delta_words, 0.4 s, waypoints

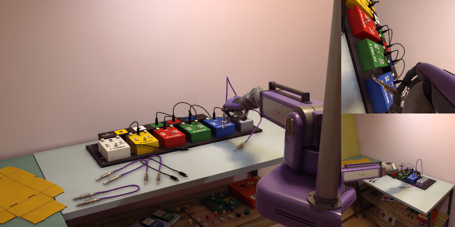R 247 684 1821, 6 85 53, -78 -29 56, 0, tips 19 37 104, 19 58 104, 7 32 69, -8 29 64, -17 31 56. Base. Camera 797, -1 34 94, 100 2 0

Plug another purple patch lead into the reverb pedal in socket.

R left 39 up 32 away 32 tipaway 19 ccw 14 tipright 14 open 1t500509494i501494497m500500500r499501499l501500501 B500500500
